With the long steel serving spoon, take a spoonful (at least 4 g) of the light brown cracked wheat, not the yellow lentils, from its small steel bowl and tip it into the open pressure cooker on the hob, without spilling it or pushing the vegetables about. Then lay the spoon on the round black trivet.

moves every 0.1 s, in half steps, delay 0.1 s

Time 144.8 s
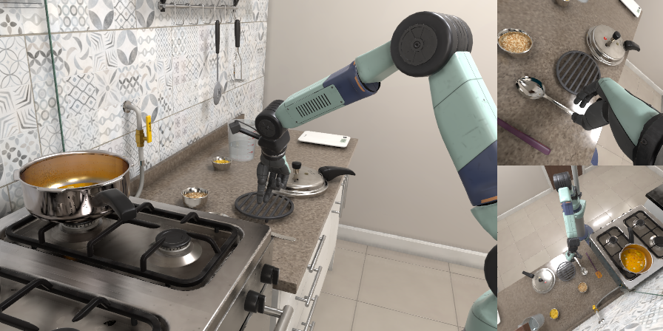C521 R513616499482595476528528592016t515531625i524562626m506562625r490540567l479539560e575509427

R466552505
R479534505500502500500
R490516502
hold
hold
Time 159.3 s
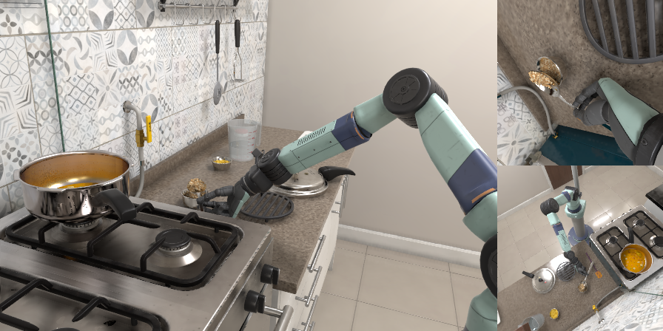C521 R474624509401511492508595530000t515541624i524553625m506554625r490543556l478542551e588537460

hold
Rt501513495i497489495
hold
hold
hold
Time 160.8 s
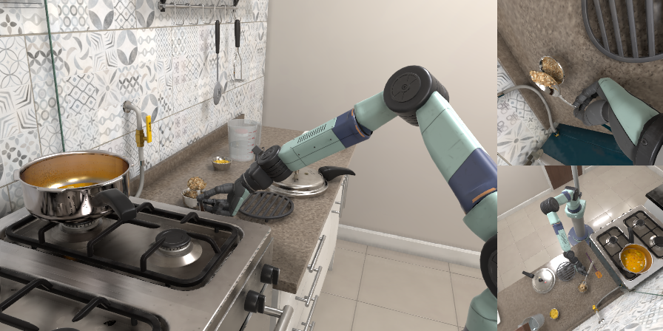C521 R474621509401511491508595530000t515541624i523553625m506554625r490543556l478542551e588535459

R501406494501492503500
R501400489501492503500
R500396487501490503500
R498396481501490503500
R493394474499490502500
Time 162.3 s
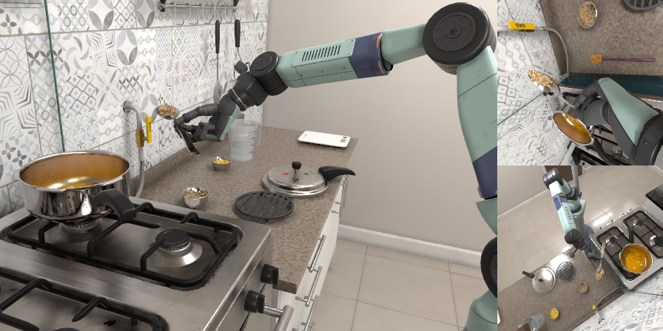C521 R463559475405508469499596529000t515541624i523553625m506554625r490543556l478542551e590504429

R457484403498490499500
R457488403498492499500
R457488403497492496500
R455488402496492496500
R457488403496492496500
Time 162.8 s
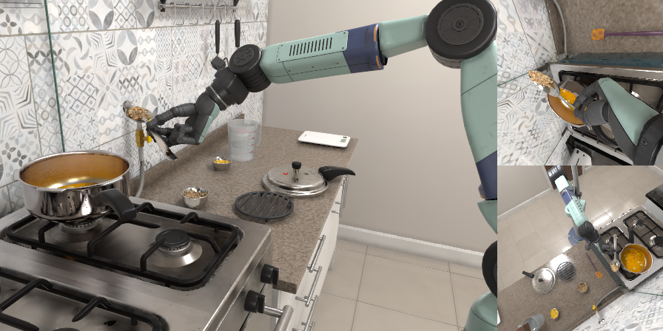C521 R453556454408509462498596527000t515541624i523553625m506554625r490543556l478542551e586502423

R456488404493494496500
R456486404493496496500
R453484405488496496500
R455482406484498496500
R458480419473500496500
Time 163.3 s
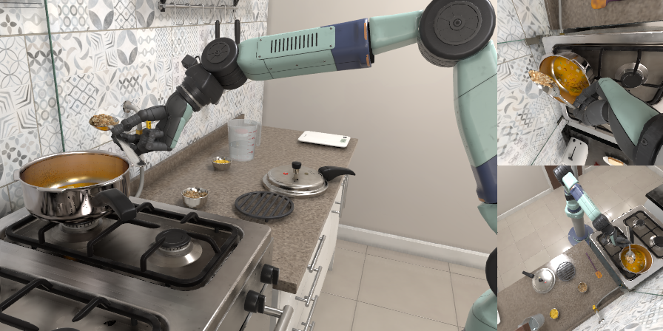C521 R441553429410510457501598520000t515541624i523553625m506554625r490543556l478542551e578502415

R463476430464500496500
R471476450459500497500e478520522
R478476464456500498500
R483478480456500498500
R487480489456498498500t500513495m500498499
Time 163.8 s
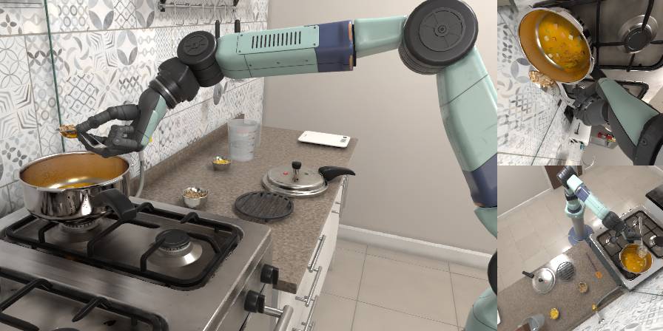C521 R434547416410500456503600493000t515541624i523553625m506553625r490543556l478542551e573505418

R494482504459498497500
R496484516459500497500
R498486521457500496500
R496490525456500498500
R498492526456500498500
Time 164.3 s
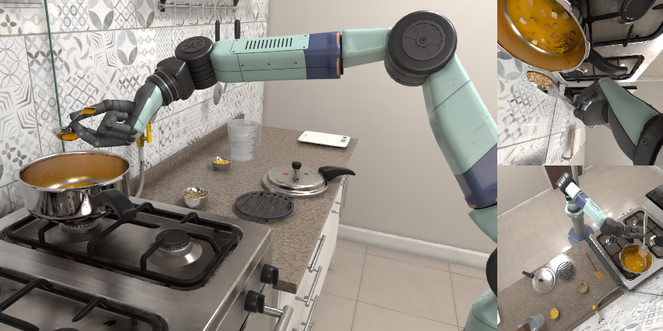C521 R432543418410486459506590456000t514541624i523553625m506554625r490543556l478542551e570512427

R499492529458500499500
R498494530459500497500
R497494532457498496500
R496494531456498498500
R497496532456500498500t502513495i498490496m500496498
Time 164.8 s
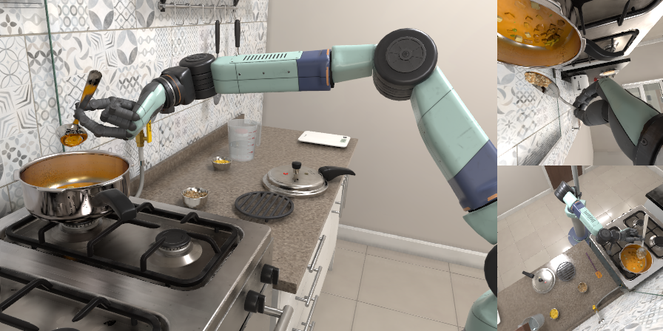C521 R432541424410476465508571430000t514541624i523553625m506555625r490543556l478542551e569519435

R498496530459500497500
R497498528459500497500
R498500526461500498500
R498500521465500498500
R498500517471500499500
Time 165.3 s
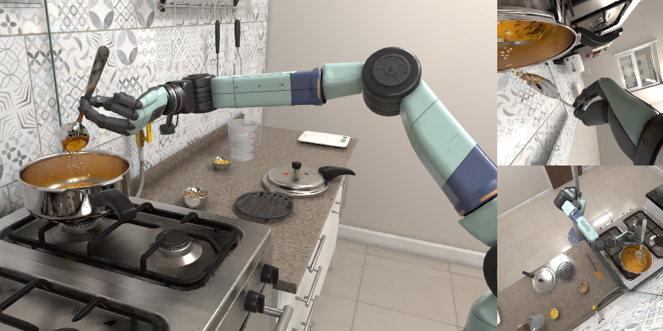C521 R431540432409467475509543410000t514541624i523552625m507555625r490543556l478542551e568527443

R498502513479500498500
R500502509487500500500
hold
R500500500i498492497m499495498
hold
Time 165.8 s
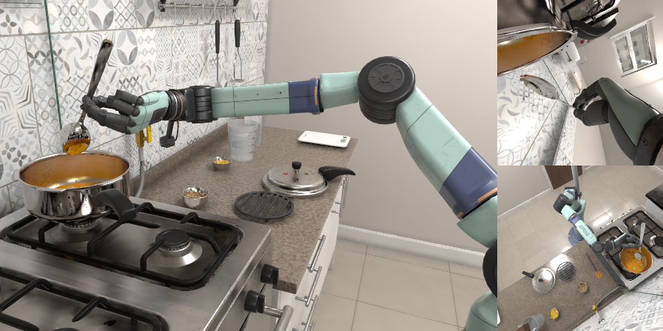C521 R431540435409464480509529405000t514540624i523552625m507555625r490543556l478542551e568531446

hold
hold
hold
hold
hold
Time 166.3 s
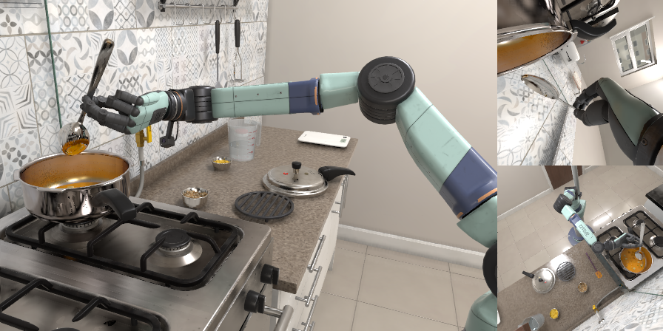C521 R431540434409464480509529405000t514541624i523552625m506555625r490543556l478542551e568531446

hold
hold
hold
hold
hold
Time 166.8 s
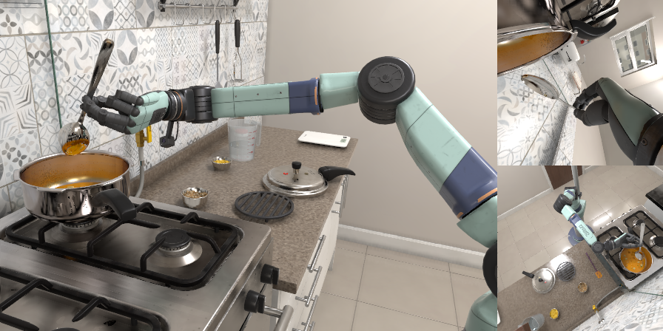C521 R431540434409464480509529405000t514541624i523552625m506555625r490543556l478542551e568531446

hold
hold
hold
hold
hold
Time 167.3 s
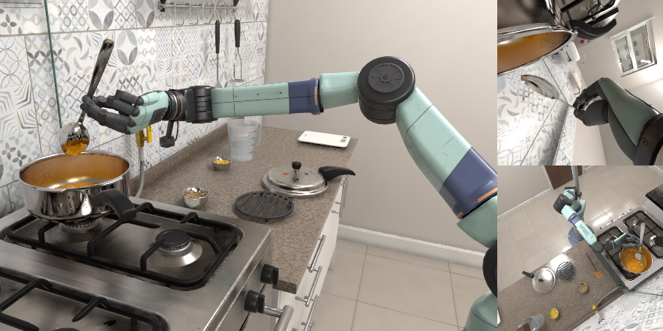C521 R431540434409464480509529405000t514541624i523552625m506555625r490543556l478542551e568531446

hold
hold
hold
hold
Rt503513495i499492496m500494497
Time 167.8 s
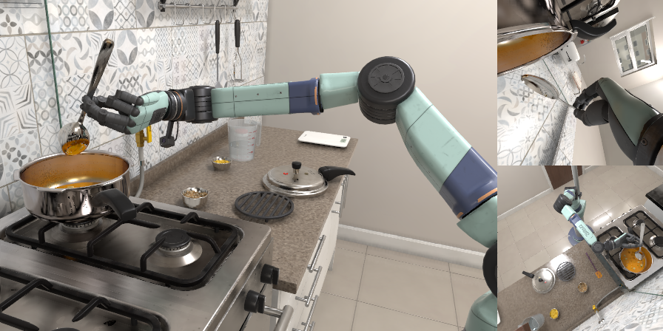C521 R431540434409464480509529405000t514541624i523552625m506555625r490543556l478542551e568531446

hold
hold
hold
hold
hold
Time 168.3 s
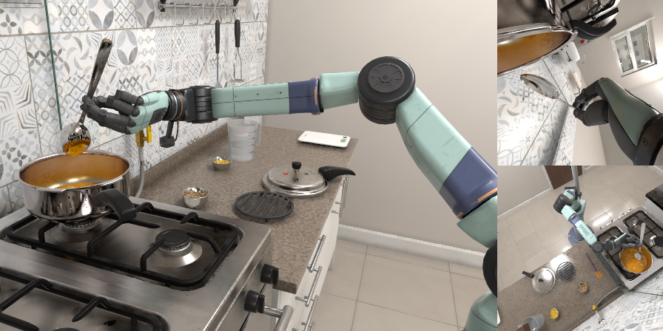C521 R431540434409464480509529405000t515540624i524552624m507555625r490543556l478542551e568531446

hold
hold
hold
hold
hold
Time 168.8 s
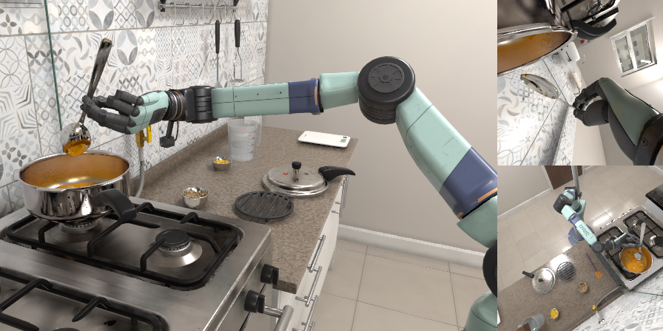C521 R431540434409464480509529405000t515540624i524552624m507555625r490543556l478542551e568531446

Rt503514495i498493497m499494497
hold
hold
hold
hold
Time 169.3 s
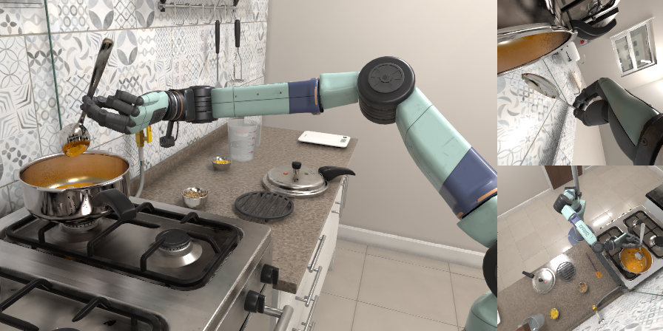C521 R431540434409464480509529405000t515540624i523552624m506554625r490543556l478542551e568531446

hold
hold
hold
hold
hold
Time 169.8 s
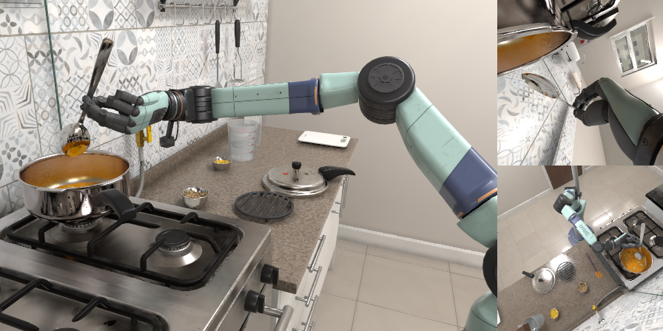C521 R431540434409464480509529405000t515540624i523552624m506554625r490543556l478542551e568531446

hold
hold
hold
hold
hold
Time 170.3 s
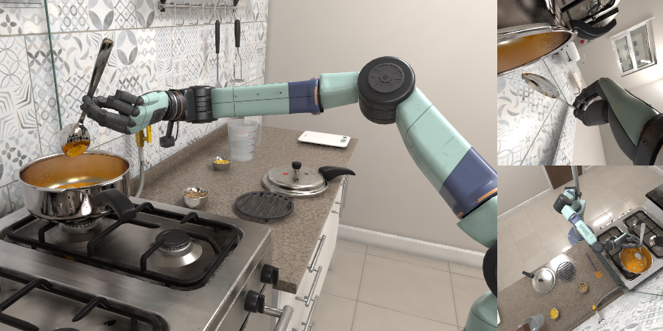C521 R431540434409464480509529405000t515540624i523552624m506554625r490543556l478542551e568531446

hold
hold
R510492507509498496500
R520482514519496494500
R531472522530494490500
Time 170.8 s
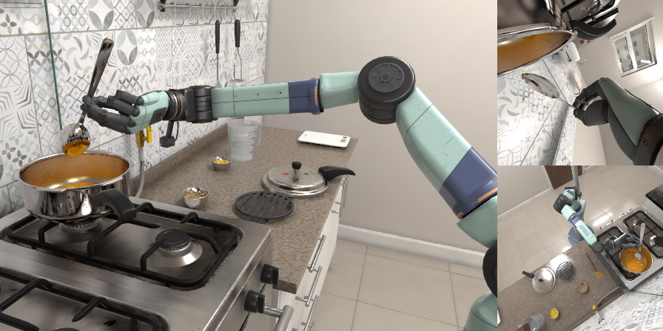C521 R432540435409465480510530405000t515540624i523552624m506554625r490543556l478542551e568530446

R538472528535492488500
R546478534538490487500
R548486538540490487500
R550496543540490487500
R551504546540490487500
